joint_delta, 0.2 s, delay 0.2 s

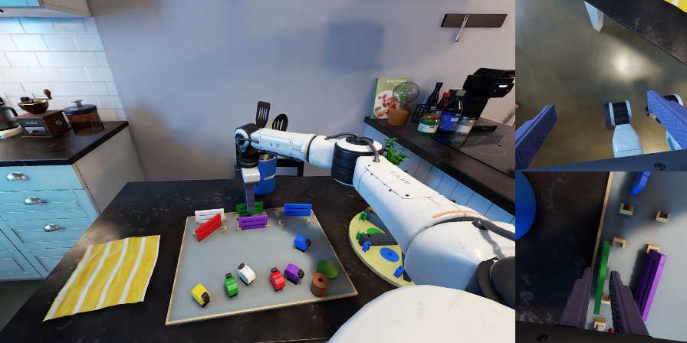R joints 83 46 -87 56 -93 86 130, 577 -420 49, 0 0 -100, -86 51 0, 23. L joints 104 49 -87 115 104 -98 67, 396 194 200, 0 0 -100, 0 -100 0, 128. Torso joints 304. Base. Head -42 31. Camera 137 -60 526, 64 -57 -51, -67 -74 0

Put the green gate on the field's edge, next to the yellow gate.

R500500500500500500502477 B500500500
